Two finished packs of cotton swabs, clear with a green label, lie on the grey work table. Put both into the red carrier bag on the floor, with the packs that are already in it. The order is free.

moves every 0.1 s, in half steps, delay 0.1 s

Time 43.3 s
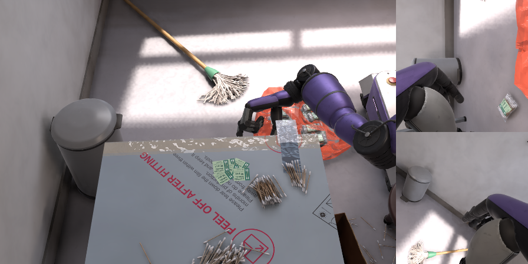C550 R553706664500600500400500501168t526481716i537682718m507683719r478684713l451681680e643684759 L527876547468568434590500456054t526473718i527363720m510424630r483430616l463432604e615784469

L483558485503516502500e515514483
L487540488503512502500e511510488
L491526491503508502500
hold
L501500498504504501500
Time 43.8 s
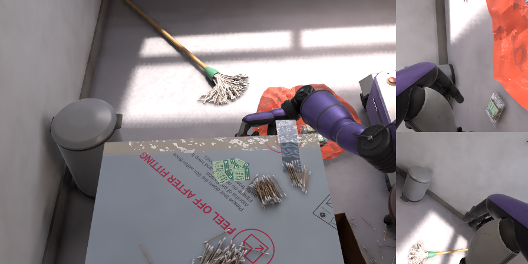C550 R553706664500600500400500501168t526481716i537682718m507683719r478684713l451681680e643684759 L523891543460566436585500447054t526473718i526363720m510424630r483430616l463432604e618786468

hold
hold
L500516500
L498536499500498500500
L500552497
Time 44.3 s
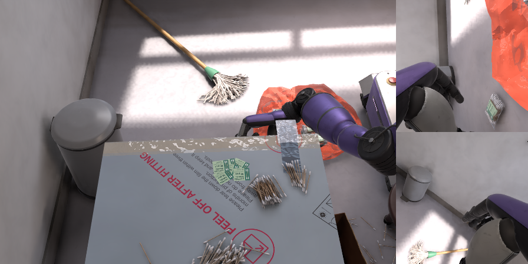C550 R553706664500600500400500501168t526481716i537682718m507683719r478684713l451681680e643684759 L522892543459567438584501445054t526473718i526363720m510424630r483430616l463432604e618786466

L501556498502500501500e517522537
L503554500e517518535
L501550498e518518533
L502540501e516518529
L502530501
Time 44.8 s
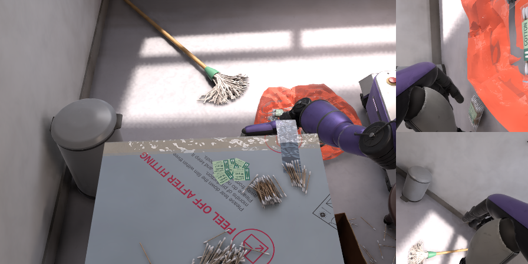C550 R553706664500600500400500501168t526481716i537682718m507683719r478684713l451681680e643684759 L522907542461567437585500447054t526473718i526363720m510424630r483430616l463432604e622791475

L501518498
L501512498
hold
Lt502499500
Lt503499500i501500500
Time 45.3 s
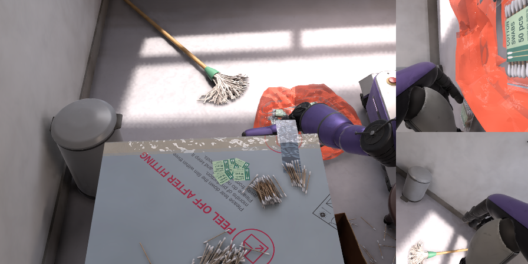C550 R553706664500600500400500501168t526481716i537682718m507683719r478684713l451681680e643684759 L522912542460567437585501447054t524474718i526363720m510424630r483430616l463432604e624793478

Lt504499500
Lt503495500i501505500
L501502498t503488500i501513500
L501500498
Lt503488500i501513500
L501500498t502489500i500514500
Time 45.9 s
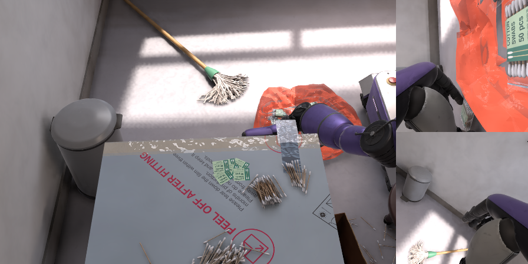C550 R553706664500600500400500501168t526481716i537682718m507683719r478684713l451681680e643684759 L522912542460567438584501446044t524467718i526370720m511424630r483430616l463432604e624793477

Lt502489500i500514500
Lt502487499i501515499
Lt502487499i501510499
Lt502493500i501508499
Lt501495500i500505499
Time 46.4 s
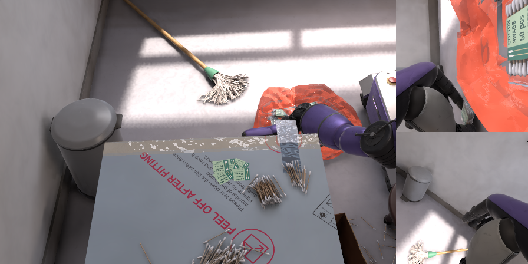C550 R553706664500600500400500501168t526481716i537682718m507683719r478684713l451681680e643684759 L522912542459567438584501446021t525452718i526385720m511424630r483430616l463432604e624793476

Lt501500500i500504499
Lt501498499i500506499m500500498r500500498l500500498
Lm500500496r500499496l501499496
Lm500500495r500499495
Ll501499497
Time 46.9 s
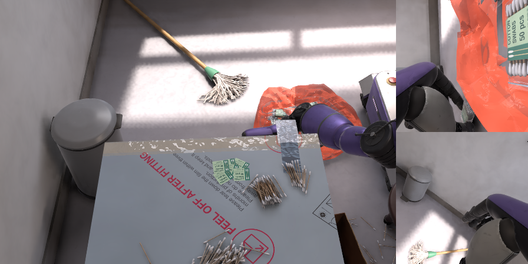C550 R553706664500600500400500501168t526481716i537682718m507683719r478684713l451681680e643684759 L522912542459567438584501446017t525449717i526388720m511424627r483429613l463431602e624793476

hold
hold
Lm500500498r500500499
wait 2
L503500500
L504494498
L504484498l500500499
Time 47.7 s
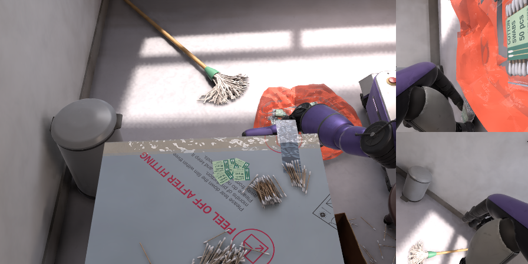C550 R553706664500600500400500501168t526481716i537682718m507683719r478684713l451681680e643684759 L522912542459567438584501446016t525449717i527390720m511424623r483429610l463430599e624793476

L504472498t501498500
L504462498
L511454495e491490486
L515446493t500498500e489488482
L516446492i500502500e491490481
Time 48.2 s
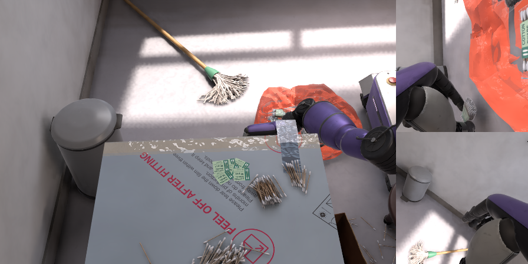C550 R553706664500600500400500501168t526481716i537682718m507683719r478684713l451681680e643684759 L525903542459568439584502445015t526449717i527391719m511424623r483429609l462430599e622791470

L516452492e494492488
L515462493t500497499e495496496
L510468497i500503499l501500500
L506482499t500498500i500502499m500500501l501500501
Lm500500502r500500501
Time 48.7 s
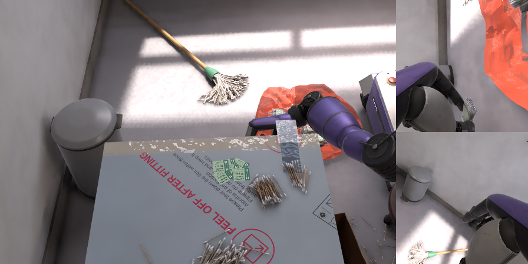C550 R553706664500600500400500501168t526481716i537682718m507683719r478684713l451681680e643684759 L528892540459568439584502445013t526447717i527392720m511424623r483429609l463430599e620787461

Lt500498500i500502500
L500498500497498500500m500499500
hold
hold
Lm499500501
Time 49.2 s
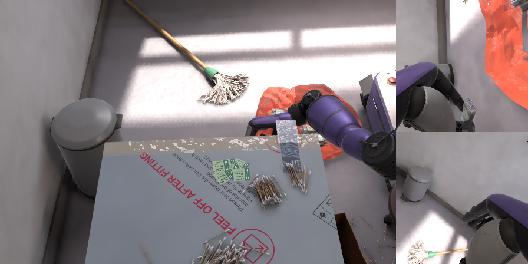C550 R553706664500600500400500501168t526481716i537682718m507683719r478684713l451681680e643684759 L528892540460567438584501446013t526447718i527392720m512423623r483429610l463430599e620788462

Lm499500502r500500501l500501501
Ll500501502
Lt500499500m500500502r500500502
Lm500500502
Ll501500501
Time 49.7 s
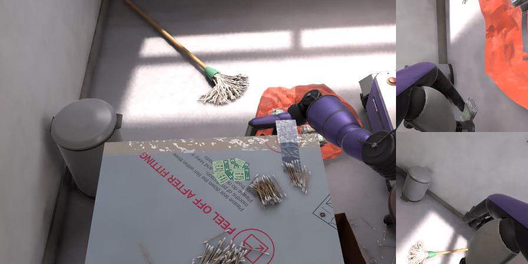C550 R553706664500600500400500501168t526481716i537682718m507683719r478684713l451681680e643684759 L528892540460567438584501446013t526447718i527392720m511424625r483429612l462431601e620788462

hold
L505496506501498498500m500500501r499500501
L517494520503492500500
L531490535506488499500m500500501
L543490546506484499500
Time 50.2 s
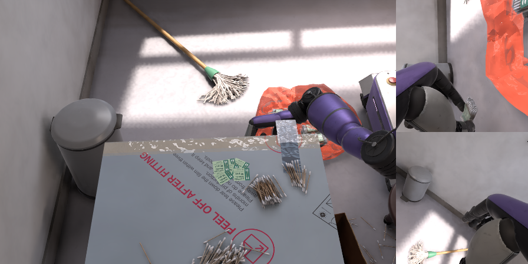C550 R553706664500600500400500501168t526481716i537682718m507683719r478684713l451681680e643684759 L531892543463569438586501450013t526447718i527392720m511424627r482429613l463431602e621788464

L551488555506480499500e516522573
L559486565507476498500e518522587
L564482572507472498500e524524597
L571484576508470496500e528524604
L573484580508470496500e533520608
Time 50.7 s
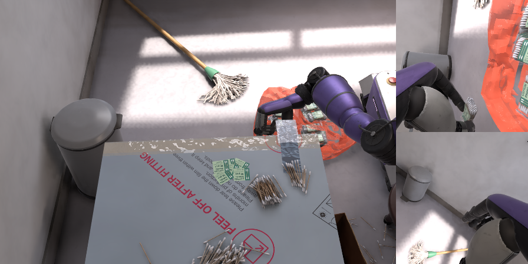C550 R553706664500600500400500501168t526481716i537682718m507683719r478684713l451681680e642684759 L547889559478575438595503470013t526447718i527392720m511424627r482429613l463431602e625794479

L573486580507468498500e537516612
L569496575507470498500e538512607
L558520562507478498500
L539540541503486500500
L523554522500494500500
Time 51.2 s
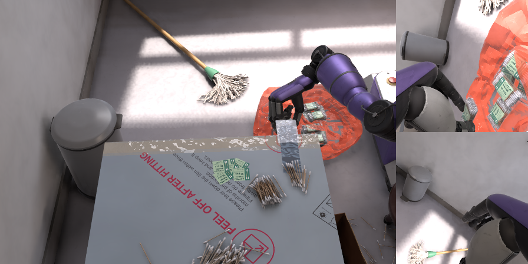C550 R553706664500600500400500501168t526481716i537682718m507683719r478684713l451681680e642684759 L565891578496581441600501496013t526447718i527392720m511424627r482429613l463431602e634798504

L510556510502500501500
L503550502
L502538501
L500524500
L501514498
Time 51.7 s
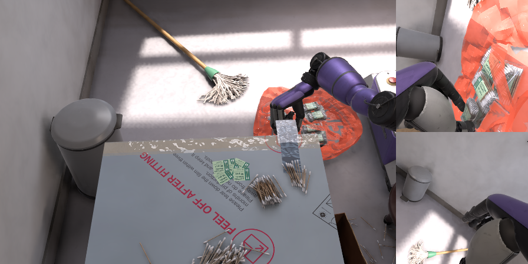C550 R553706664500600500400500501168t526481716i537682718m507683719r478684713l451681680e642684759 L567904580498580440600500498013t526447718i527392720m511424627r482429613l463431602e640799515

hold
hold
L500498500
hold
hold
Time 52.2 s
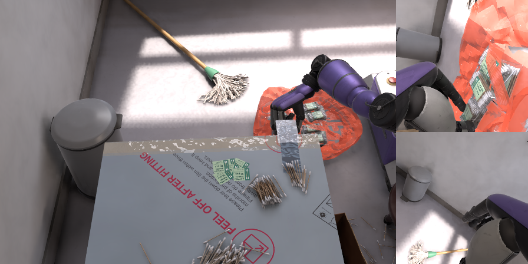C550 R553706664500600500400500501168t526481716i537682718m507683719r478684713l451681680e642684759 L567906580497581441600501497013t526447718i527392720m511424627r482429613l463431602e641800514

hold
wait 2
Lt500502500i500497500m500500501r500500501l500500501
Lt500513500i499485500m500500502r500500502
Lt500523500i499477500l501500502
Lt500522500i499476500m500500501
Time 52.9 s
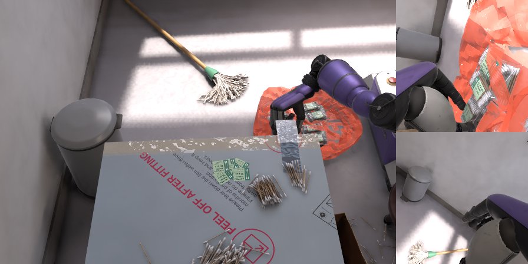C550 R553706664500600500400500501168t526481716i537682718m507683719r478684713l451681680e642684759 L567906580497581441600501497026t526456718i527383720m511424629r482429615l462431603e641800514

Lr500500501l501500501
hold
hold
hold
hold
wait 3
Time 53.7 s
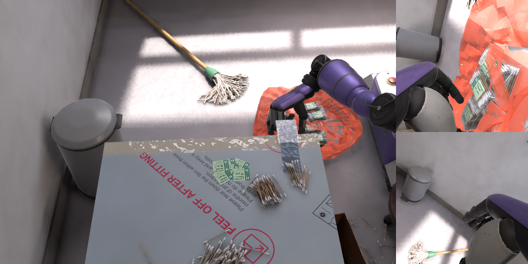C550 R553706664500600500400500501168t526481716i537682718m507683719r478684713l451681680e642684759 L567906580497581441600501497053t526473718i526364720m511424629r482429616l463432604e641800514

hold
hold
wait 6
L500486500e494492505
L500468500
L500446500
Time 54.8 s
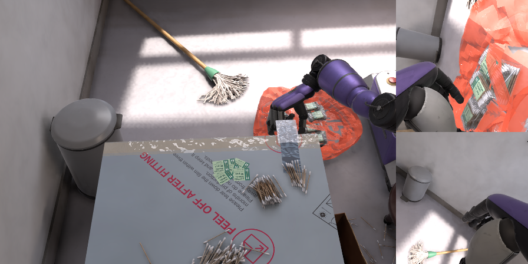C550 R553706664500600500400500501168t526481716i537682718m507683719r478684713l451681680e642684759 L567905580497581441600501497053t526473718i526364720m511424630r482429616l463432604e640800513

L500434500
L500420500
L501410496e474484488
L508404493e473482490
L513404489e476484492
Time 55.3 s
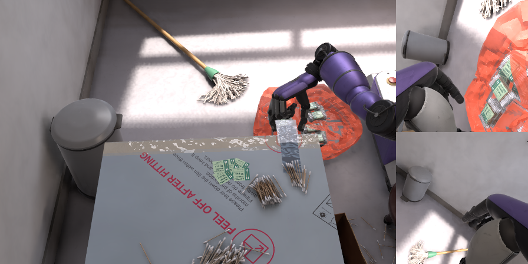C550 R553706664500600500400500501168t526481716i537682718m507683719r478684713l451681680e643684759 L567886580495582443600503496053t526473718i526364720m511424630r482429616l463432604e635799504

L517406487e479486495
L519410484e481486496
L518426486e486488502
L513450492e496496512
L510464500e540528527
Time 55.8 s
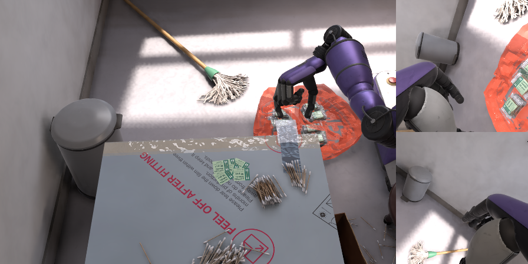C550 R553706664500600500400500501168t526481716i537682718m507683719r478684713l451681680e643684759 L572863576495583444600503495053t526473718i526364720m511424630r482429616l463432605e630796496

L510468497e578554532
L510468493e576548528
L511464488e566538521
L515454489e568536525
L516452492e564530527
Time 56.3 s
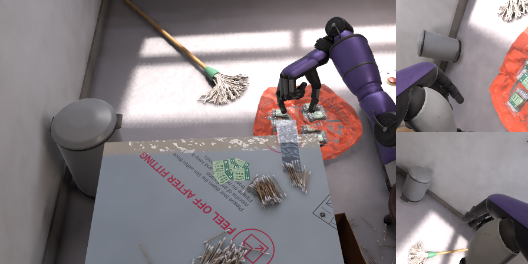C550 R553706664500600500400500501168t526481716i537682718m507683719r478684713l451681680e642684759 L574854574499582443600500497053t526473718i526364720m511424630r482429616l463432605e644806500

L513462492e548520523
L509478494e529510518
hold
L500496500
L500496500
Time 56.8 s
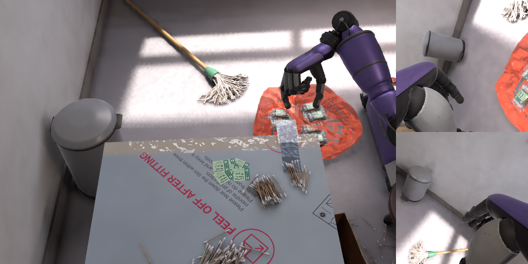C550 R553706664500600500400500501168t526481716i537682718m507683719r478684713l451681680e642684759 L577846573497582442600501497053t526473718i526364720m511424630r482429616l463432605e655811504

hold
hold
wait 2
L498498499
hold
hold
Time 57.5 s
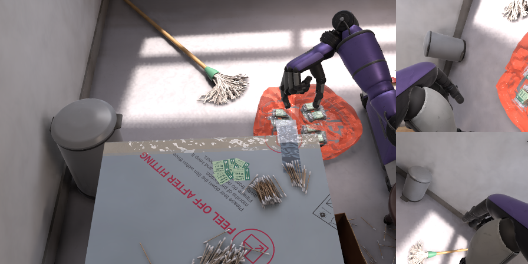C550 R553706664500600500400500501168t526481716i537682718m507683719r478684713l451681680e643684759 L577846572497581441600501497053t526473718i526364720m511424630r482429616l463432605e655811504

hold
hold
hold
hold
hold
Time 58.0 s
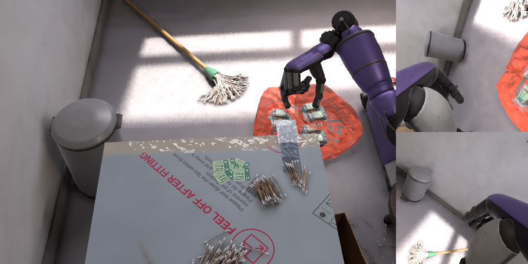C550 R553706664500600500400500501168t526481716i537682718m507683719r478684713l451681680e643684759 L577846572497581441600501497053t526473718i526364720m511424630r482429616l463432605e655811504

hold
hold
hold
hold
hold
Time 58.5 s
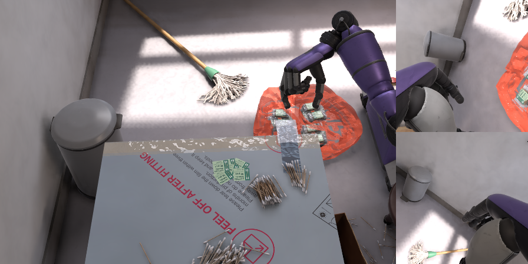C550 R553706664500600500400500501168t526481716i537682718m507683719r478684713l451681680e643684759 L577846572497581441600501497053t526473718i526364720m511424630r482429616l463432605e655811504

done
